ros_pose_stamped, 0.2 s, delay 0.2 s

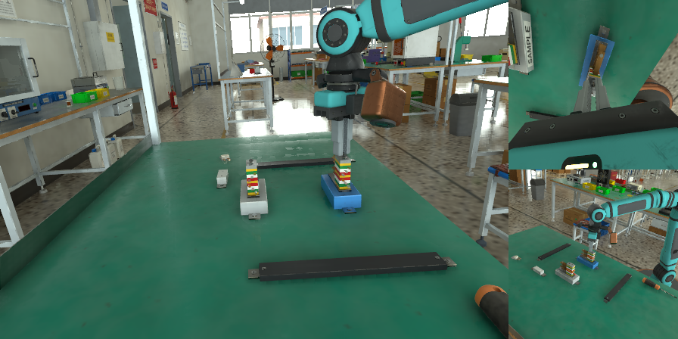R 663 -294 113, 0 0 -100, -77 -64 0, 9. Base. Camera 714 396 314, 18 -93 -33, -98 -17 -6
pose: {position: {x: 0.6633, y: -0.2936, z: 0.1126}, orientation: {x: -0.906, y: 0.424, z: -0.001, w: 0.002}}
gripper: {position: 0.0094}
base: {forward: 0.0000, left: 0.0000, turn_left: 0.000}

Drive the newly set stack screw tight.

pose: {position: {x: 0.6627, y: -0.2940, z: 0.1187}, orientation: {x: -0.906, y: 0.424, z: -0.001, w: 0.002}}
gripper: {position: 0.0230}
